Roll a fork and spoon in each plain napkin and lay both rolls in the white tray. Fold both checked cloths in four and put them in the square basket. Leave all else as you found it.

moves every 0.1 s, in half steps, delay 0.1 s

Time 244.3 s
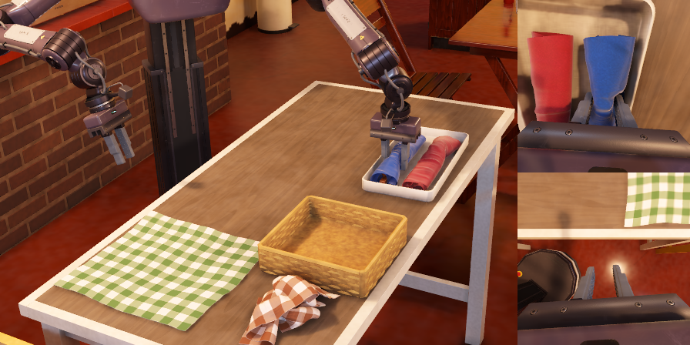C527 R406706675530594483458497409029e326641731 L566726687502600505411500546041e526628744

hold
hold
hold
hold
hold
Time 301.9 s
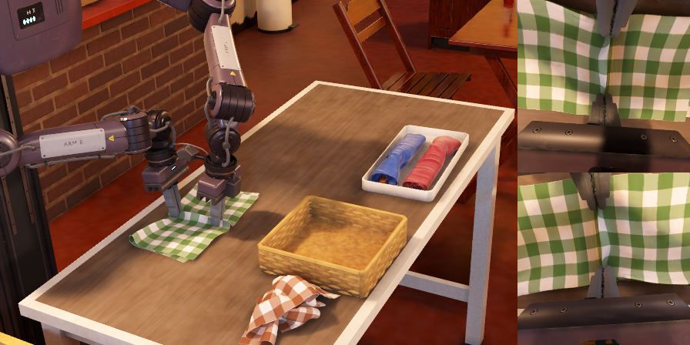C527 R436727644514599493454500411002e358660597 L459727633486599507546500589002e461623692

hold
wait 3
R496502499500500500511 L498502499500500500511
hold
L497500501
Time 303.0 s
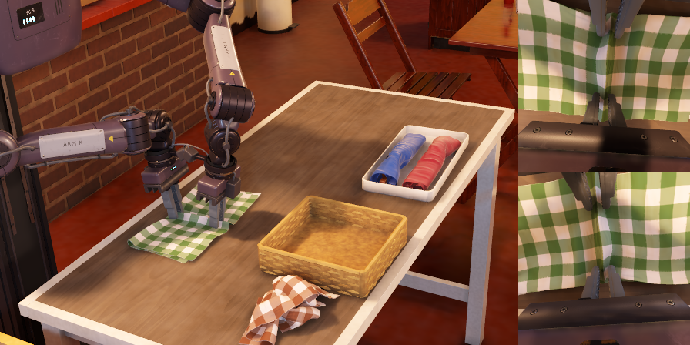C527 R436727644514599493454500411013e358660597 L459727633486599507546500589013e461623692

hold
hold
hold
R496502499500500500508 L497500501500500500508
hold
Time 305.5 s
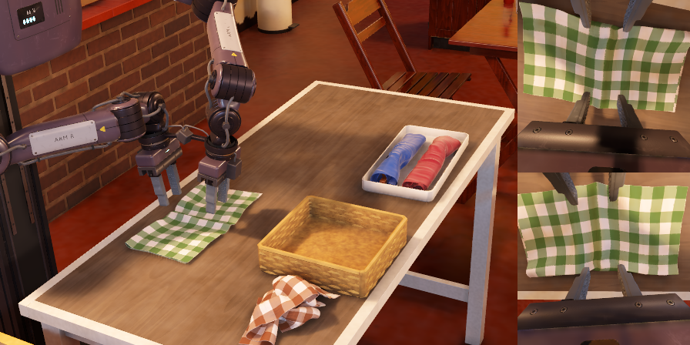C527 R434716644515599493459500409044e353662600 L460716634486599506540501591044e463619696

R468490484498466499500 L504490525497466501500
R466490481498466499495 L504490525497466501500
R466492481497466501500 L501492526498466499496
R466494481497466501500 L504492525498466499500
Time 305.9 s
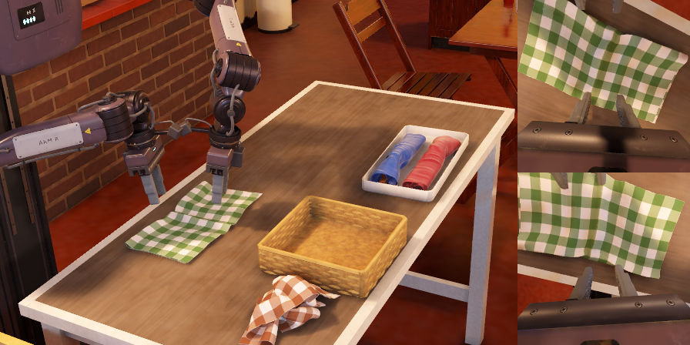C527 R428714641516599495481498402036e346663598 L461714639484599501519502598041e464618705

R466492481497466501500 L504492525497466501500
R466492481497466501495e472504507 L504490525497466501495
R466492481498466499500e474502507 L503492527498466499500
R466492481498466499500 L503492527498466499500
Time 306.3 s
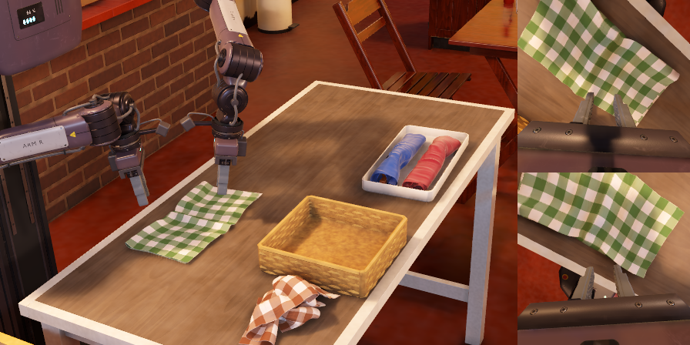C527 R421713637516599497507496400031e338663598 L463712644485599495493504600032e462618715

R471496481497466501500 L500494528498466499500
R476500478495466502500 L495496530499466497500
R487502476495468502500e483500517 L485502535501466496500
R494504475494468504500e487500519 L480504537502466494500
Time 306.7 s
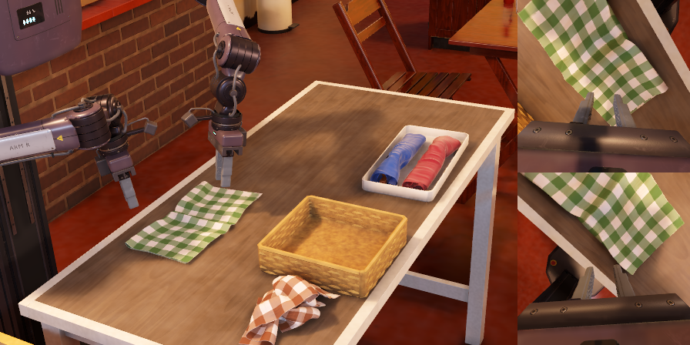C527 R414712632516599500536494407031e332663600 L463711652489599490464505593032e460617726

R497506473494468504500e493500519 L477506540503466492500
R500506472494468504500e501500515 L477506540505468493500
R500508472494468504500e502500511 L476506542504468495500
R502508471494468504500e504500508 L476506542502466494500
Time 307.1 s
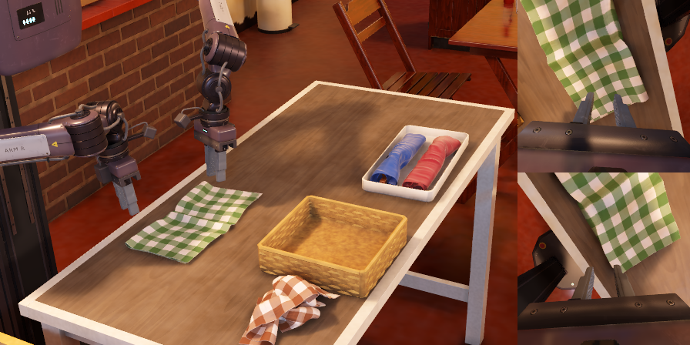C527 R414713626513599499558492419031e330663603 L458713661496599490441505581032e456617735

R502508471494468504500e504500508 L476508542505466493500
R500506472494468504500e504500506 L476508542505468493500
R500506472492468504500e506500502 L476506542503468492500
R500506472492468504500e508502501 L477506540503468492500
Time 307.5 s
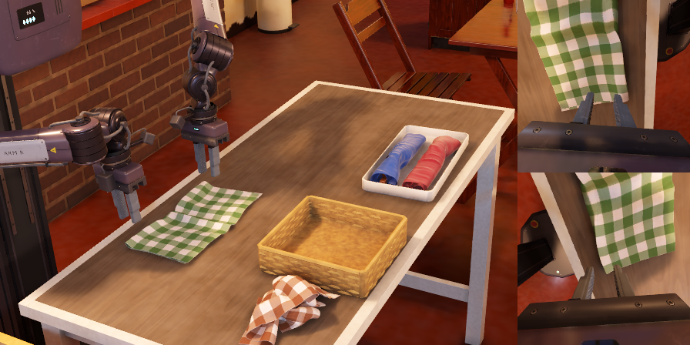C527 R415715620509600498577491436031e330663605 L454715670503600493423507563032e452615743

R499504478495474502500e508500501 L480504531504474495500
R499502485497484501500e507500498 L485502522503482497500
R499502491499492502500e505500498 L491502512
Re503500499
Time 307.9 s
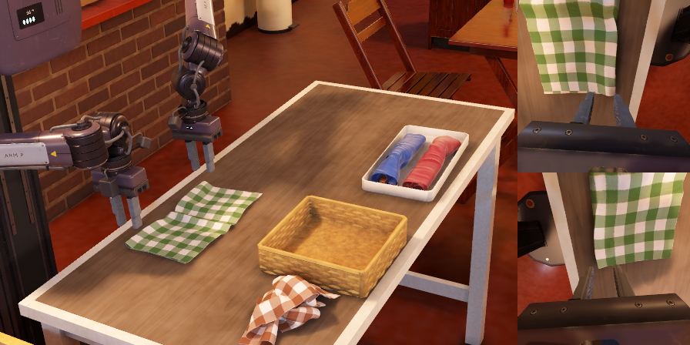C527 R415716616508600496586491451031e331663605 L450716677508600496413509549032e449614747

hold
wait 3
L499498497
hold
hold
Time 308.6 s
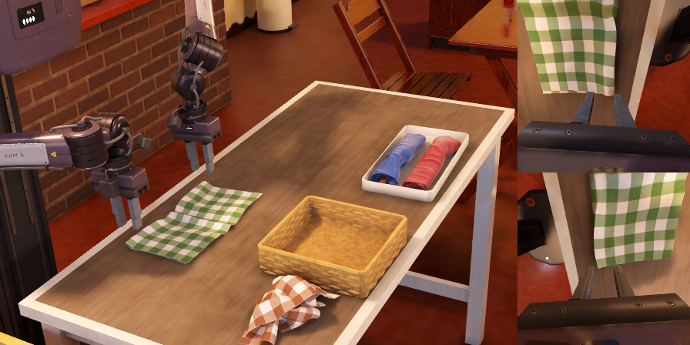C527 R415716615507600496587492451031e331663605 L450716677508600496413509549032e449613747

hold
R497508503 L492508499499498502500
R497518508501498503500 L487516501501498503500
R494526511502498505500 L485524501502498505500
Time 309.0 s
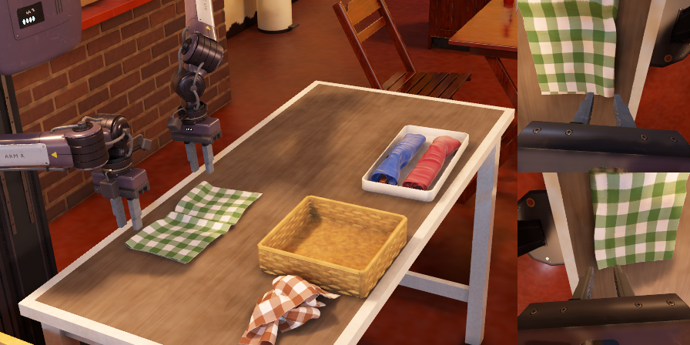C527 R415717616507600496587492451031e331663604 L450717677507600496413508549032e449614747

R495530513504498506500 L485530501504498506500
R496530511 L487532501
R497526508501498503500 L491528501501500503500
R497522501 L494522500
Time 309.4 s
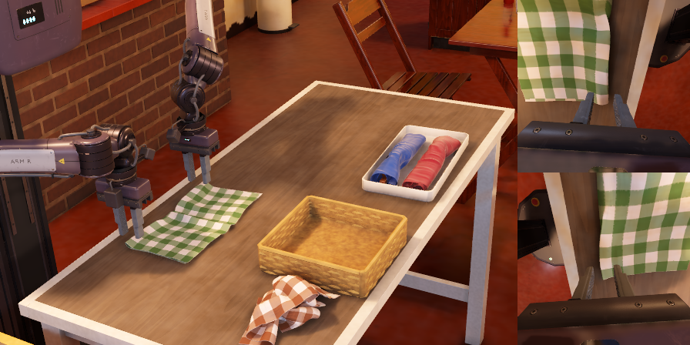C527 R415724618503600498588496452031e334663600 L447724677503600498412504548032e449617745

R498518499 L496516500
R496514499 L497512501
R496508499 L498508499
R498506499 L499506497
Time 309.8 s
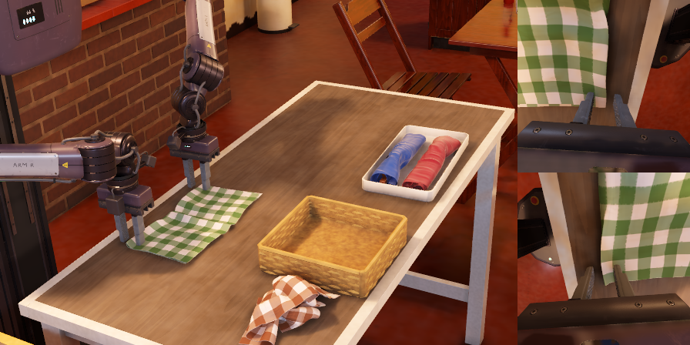C527 R415728619503600498588497453031e335663594 L447728677503600498412503548032e449619744

hold
hold
hold
R498504499500500500495 L498504499500500500494
hold
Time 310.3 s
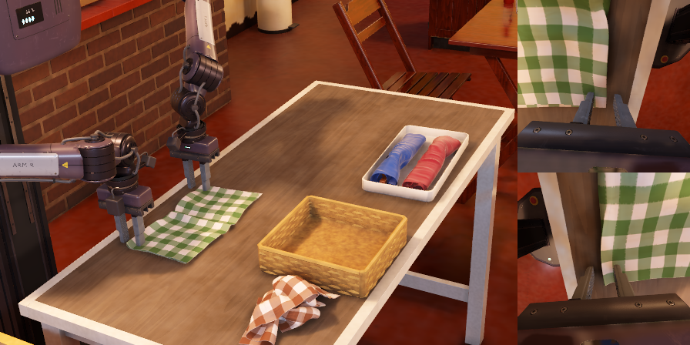C527 R415728619503600498588496453031e336663593 L447728677503600498412504548032e449620743

hold
hold
hold
R496504500
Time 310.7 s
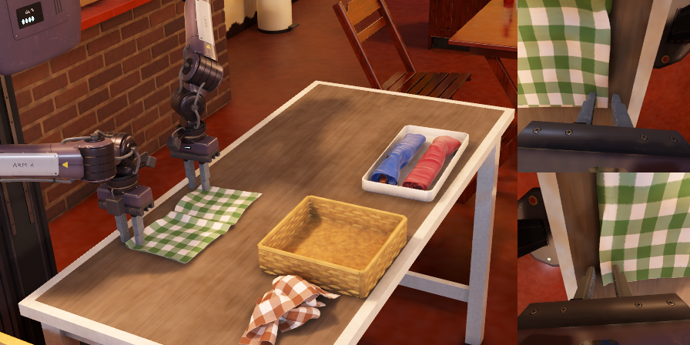C527 R415728619503600497588496452026e336663593 L447728677504600498412504548026e449620744

R496504500502500501495 L497502501499500502495
R498504499 L500502500
R501504498502500501495 L501504498502500501495
R501504496 L503504497
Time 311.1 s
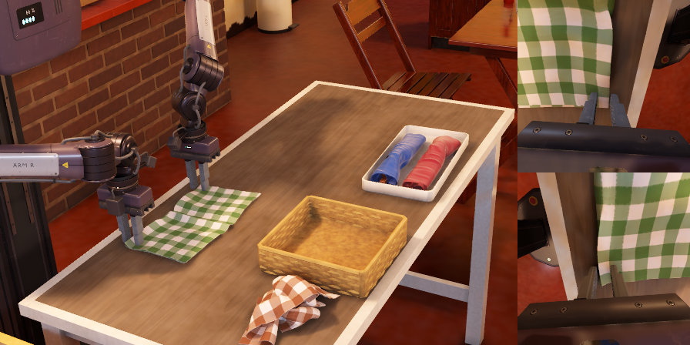C527 R415728618503600498588496453021e336663593 L447728677503600497412504548021e449619744

R501504496500500500495 L503504497500498500494
R503504497 L506504496
R503504497501500503497 L505504498500500500496
R504504495 L505504498
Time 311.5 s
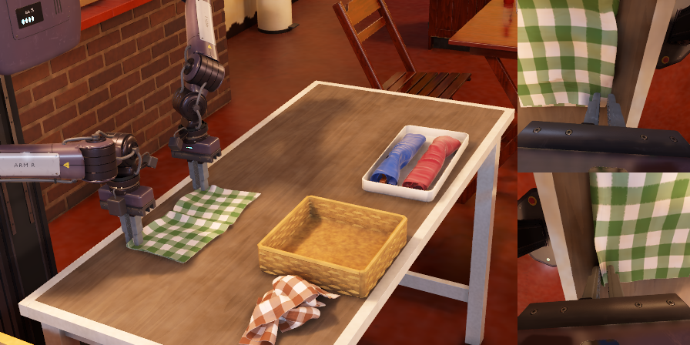C527 R416728618504600498588496453011e337663593 L448728676503600498412504547011e449620743

R502506494500500500497 L505504498500500500497
R504506495 L506504496
L505504498
hold
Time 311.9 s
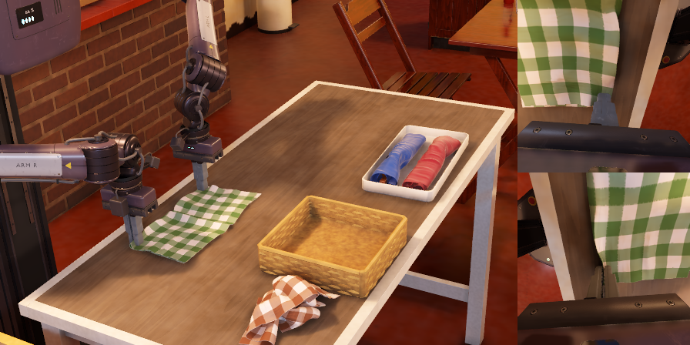C527 R417728618503600498588496452003e338663594 L449728676503600498412504548000e450620742

R499506497500500500497
hold
hold
R499504497500500500504
hold
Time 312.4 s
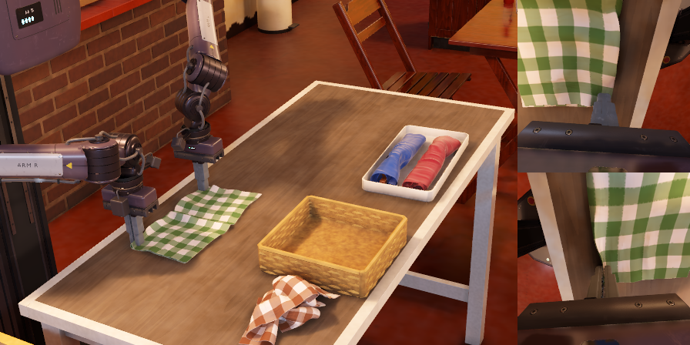C527 R418728617503600498588496452002e338663594 L449728675503600498412504548000e450620742

hold
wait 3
L500500500
L500496500500498500500
L498490499501496498500
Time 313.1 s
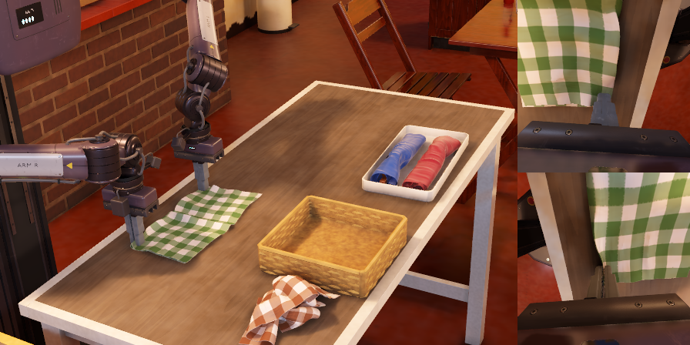C527 R418728617503600498588496452002e338663594 L449728675503600498412504548000e450620742

L496482499499496497507
L495482496
L494486493498498499514
L491490490
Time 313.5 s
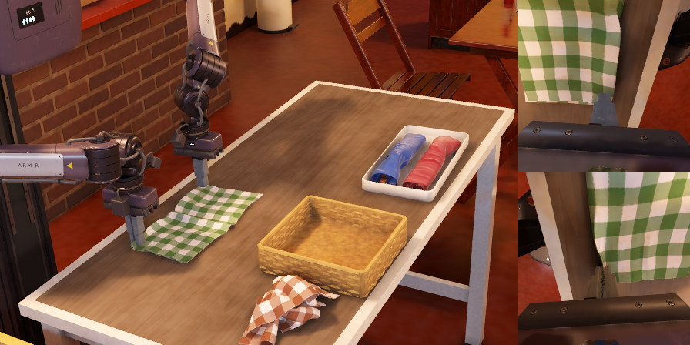C527 R418728617503600498588496452002e338663594 L449725675504600497411505545000e450619743

L488492487501498498512
L488492487e509504486
L488494487500500500509
L488494485
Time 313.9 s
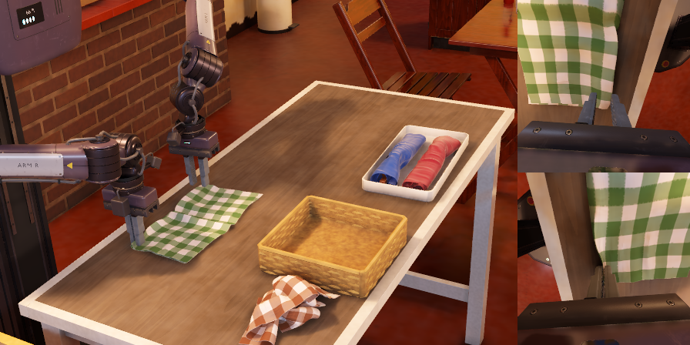C527 R418728617503600498588496452002e338663594 L447723673505600497410506544023e450619742

L488494487500500500504
L489494490
L492496493
L495498496
